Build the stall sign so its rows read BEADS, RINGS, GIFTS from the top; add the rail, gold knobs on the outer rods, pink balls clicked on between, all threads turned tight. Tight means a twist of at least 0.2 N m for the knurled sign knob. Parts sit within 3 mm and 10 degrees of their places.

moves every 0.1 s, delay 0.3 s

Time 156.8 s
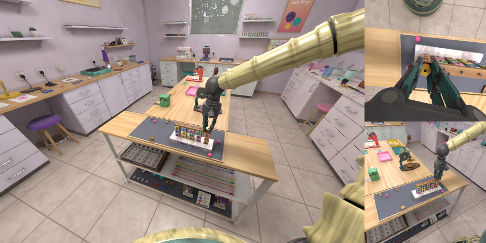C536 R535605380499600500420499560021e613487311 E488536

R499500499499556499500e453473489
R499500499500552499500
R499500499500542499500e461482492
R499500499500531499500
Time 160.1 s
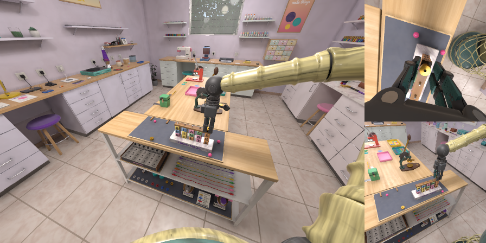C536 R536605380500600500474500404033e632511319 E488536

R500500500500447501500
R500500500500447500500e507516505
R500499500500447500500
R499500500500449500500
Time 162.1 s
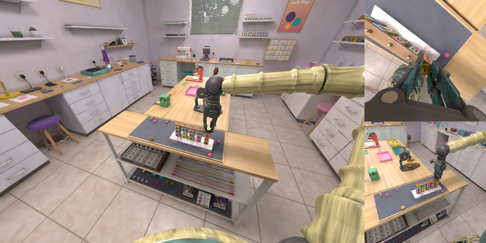C536 R535605380500600500600500492021e639527324 E488536

R500500499500552500500
R500500499500553500500e494487497
R500500499500553499500
R500500499500552499500e492485496
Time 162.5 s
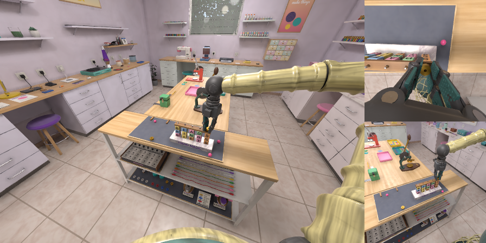C536 R536605380500600500574500433021e638523323 E488536

R500500499500553499500
R500500499500553499500e490482495
R500500499500553499500
R500500499500553499500e488480494
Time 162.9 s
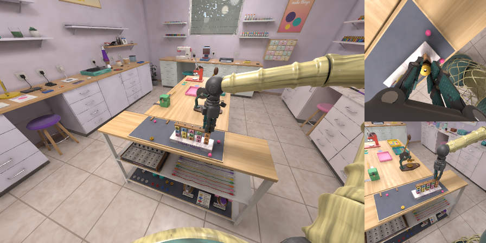C536 R536605380500600500504500400021e635516321 E488536

R500500499500553499500
R500500499500555500500e485477493
R500500499500556499500
R500500499500556499500e480474492
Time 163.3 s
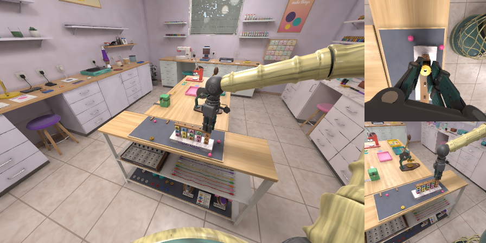C536 R536605380500600500432500427021e631508318 E488536

R499500499500555499500
R499500499500555500500e475472491
R499500499500556499500
R500500499500555499500e468471490
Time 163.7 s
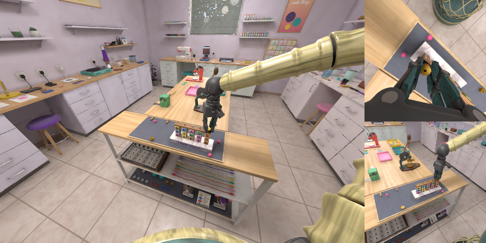C536 R536605380500600500400500501021e624498315 E488536

R499500499500555499500
R499500499500555500500e462472489
R499500499500555499500
R499500499500553499500e457474489
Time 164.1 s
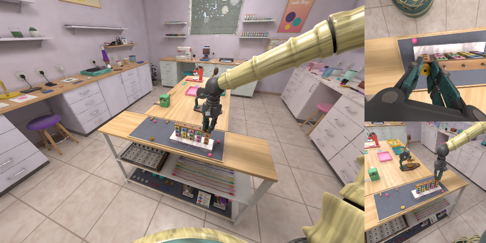C536 R536605380500600500433499575021e612486311 E488536

R499500499500544499500
R499500499500533499500
R499500499500520499500
R499500499500511499512e491497499
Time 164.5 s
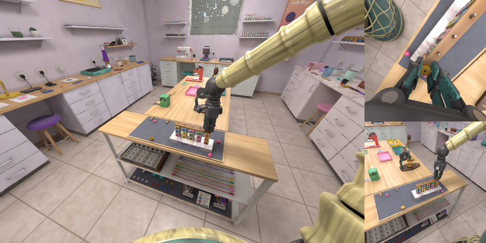C536 R536605380500600500507500600021e595474306 E488536

hold
R500500499500501500500
hold
hold
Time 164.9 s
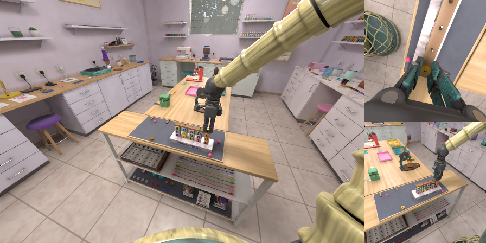C536 R536605380500600500533500594029e586470304 E488536

hold
R499500500500488500500
R499500500500475500500
R500500500499461500500e532517509
R500500500499452500500e542524512
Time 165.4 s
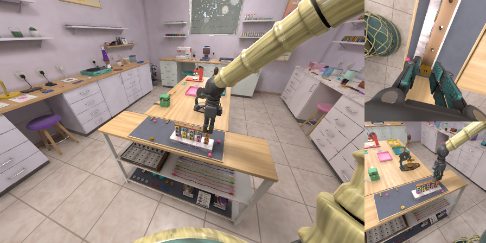C536 R536605380500600500534500594033e587470304 E488536

R500500500500448501500
R500500500500447501500e539527511
R500500500500448500500e536529512
R499500500500447500500
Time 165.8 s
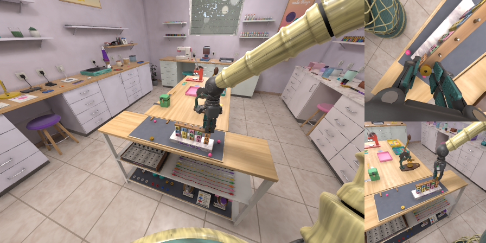C536 R535605380500600500491500600033e599476307 E488536

R500500500500447500500e530529511
R499500500500448500500
R499500500500448500500e524527510
R499500500500447500500
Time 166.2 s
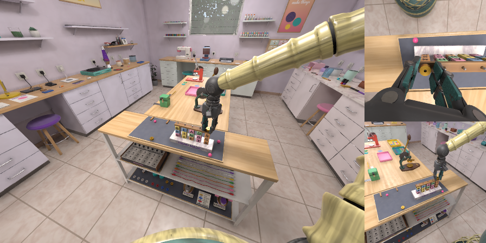C536 R535605380500600500416500555033e614488312 E488536

R500500500499447500500e519526508
R500500500499447500500
R500500500500448501500e516523506
R499500499500447501500
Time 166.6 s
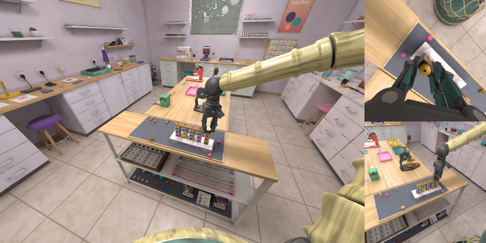C536 R535605380500600500402500480033e625500316 E488536

R499500499500446500500e512521507
R499500500500447500500
R499500500500447500500e510519506
R500500500500448500500
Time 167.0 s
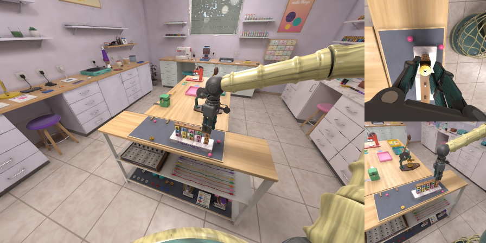C536 R535605380500600500446500416033e632510319 E488536

R500500499499447500500e508517505
R500499500500446500500
R499500500500447500500e507515504
R499500500500448500500
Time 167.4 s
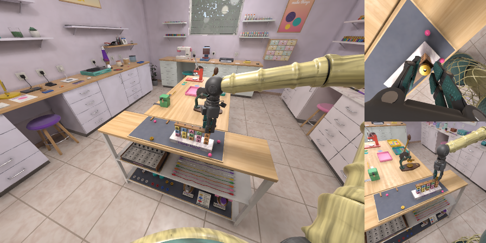C536 R535605380500600500522500402033e636518321 E488536

R500501500500447500500
R500500499500448500500e505513503
R499499499499458500500
R499499500499469500500
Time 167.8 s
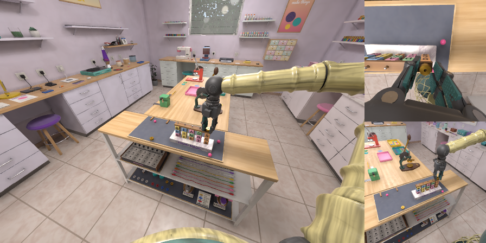C536 R536605380500600500585500447033e638524323 E488536

R499500500500480500500
R500500499500489500500
hold
R499500500500499500500
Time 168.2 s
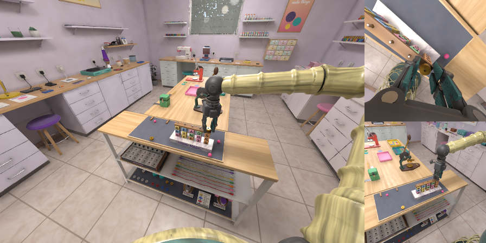C536 R535605380500600500600500508033e639528324 E488536

R499500500
R499499500500500500467
R500499500
hold
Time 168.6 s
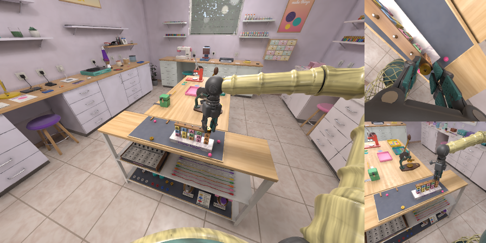C536 R535605380500600500598500518033e640528324 E488536

hold
R500500499500507500500
R500500499500518500500e501500500
R499500499500531500500
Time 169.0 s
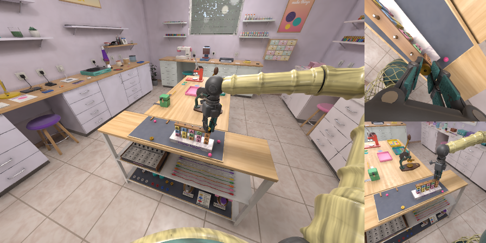C536 R536605380500600500598500519022e640528324 E488536

R499500499500543500500
R499500499500550500500e496489496
R500500499500553499500
R500500499500553499500e495488497
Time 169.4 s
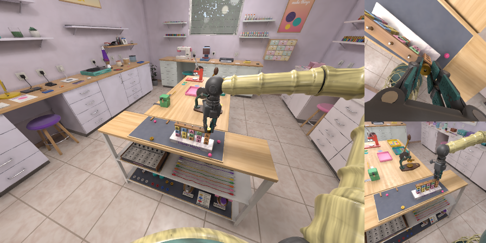C536 R535605380500600500600500493022e640527324 E488536

R500500499500553499500
R499500499500553500500
R499500499500553499500e492484496
R499500499500552499500
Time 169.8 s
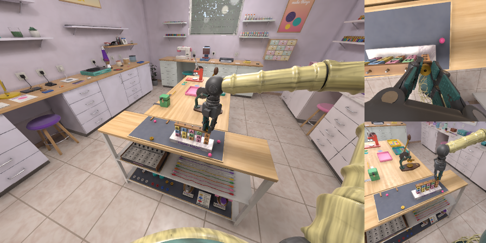C536 R536605380500600500567500426022e638522322 E488536

R500500499500552500500e492484495
R500500499500554500500
R500500499500555500500e489481494
R499500499500555499500
